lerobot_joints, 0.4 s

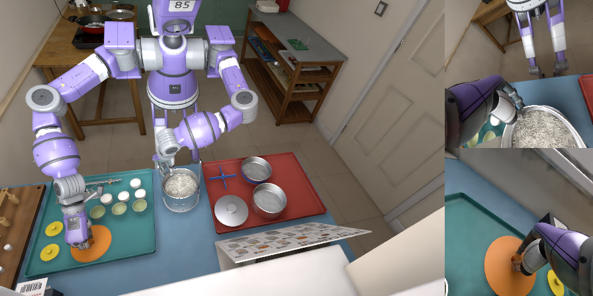R joints 98 54 -103 73 59 -27 42, 607 -355 25, 0 0 -100, 100 0 0, 4, tips 15 33 124, 16 60 125, 7 43 71, -10 40 63. L joints 111 10 -103 91 101 -69 -73, 407 -60 103, 29 16 -95, 81 48 33, 1, tips 15 -38 124, 22 -55 125, 3 -54 125, -13 -50 122. Torso joints 416. Base. Camera 990 -51 879, -65 22 -73, 22 97 10
{"right_j1.pos": 98.3, "right_j2.pos": 54.4, "right_j3.pos": -102.8, "right_j4.pos": 73.0, "right_j5.pos": 59.3, "right_j6.pos": -27.3, "right_j7.pos": 41.5, "right_grip.pos": 4, "right_thumb_x.pos": 15.1, "right_thumb_y.pos": 32.7, "right_thumb_z.pos": 124.1, "right_index_x.pos": 15.5, "right_index_y.pos": 60.1, "right_index_z.pos": 125.1, "right_middle_x.pos": 6.6, "right_middle_y.pos": 43.5, "right_middle_z.pos": 71.4, "right_ring_x.pos": -10.0, "right_ring_y.pos": 40.0, "right_ring_z.pos": 62.8, "left_j1.pos": 110.6, "left_j2.pos": 10.0, "left_j3.pos": -103.2, "left_j4.pos": 90.6, "left_j5.pos": 100.5, "left_j6.pos": -69.1, "left_j7.pos": -72.6, "left_grip.pos": 1, "left_thumb_x.pos": 15.5, "left_thumb_y.pos": -37.9, "left_thumb_z.pos": 124.2, "left_index_x.pos": 22.3, "left_index_y.pos": -54.7, "left_index_z.pos": 124.9, "left_middle_x.pos": 2.8, "left_middle_y.pos": -53.6, "left_middle_z.pos": 124.6, "left_ring_x.pos": -12.6, "left_ring_y.pos": -50.3, "left_ring_z.pos": 122.0, "t1.pos": 416.3, "forward.pos": 0.0, "left.pos": 0.0, "turn_left.pos": 0.0}

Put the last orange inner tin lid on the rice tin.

{"right_j1.pos": 98.2, "right_j2.pos": 54.4, "right_j3.pos": -102.8, "right_j4.pos": 73.0, "right_j5.pos": 59.3, "right_j6.pos": -27.3, "right_j7.pos": 41.5, "right_grip.pos": 0, "right_thumb_x.pos": 16.1, "right_thumb_y.pos": 47.6, "right_thumb_z.pos": 119.0, "right_index_x.pos": 17.3, "right_index_y.pos": 46.6, "right_index_z.pos": 120.5, "right_middle_x.pos": 6.6, "right_middle_y.pos": 43.5, "right_middle_z.pos": 67.5, "right_ring_x.pos": -10.0, "right_ring_y.pos": 40.5, "right_ring_z.pos": 59.3, "left_j1.pos": 110.7, "left_j2.pos": 9.9, "left_j3.pos": -103.4, "left_j4.pos": 90.5, "left_j5.pos": 100.4, "left_j6.pos": -69.0, "left_j7.pos": -72.5, "left_grip.pos": 15, "left_thumb_x.pos": 15.5, "left_thumb_y.pos": -30.5, "left_thumb_z.pos": 124.2, "left_index_x.pos": 21.9, "left_index_y.pos": -63.1, "left_index_z.pos": 124.9, "left_middle_x.pos": 2.3, "left_middle_y.pos": -62.5, "left_middle_z.pos": 124.4, "left_ring_x.pos": -12.6, "left_ring_y.pos": -61.1, "left_ring_z.pos": 121.9, "t1.pos": 416.5, "forward.pos": 0.0, "left.pos": -0.1, "turn_left.pos": 0.0}
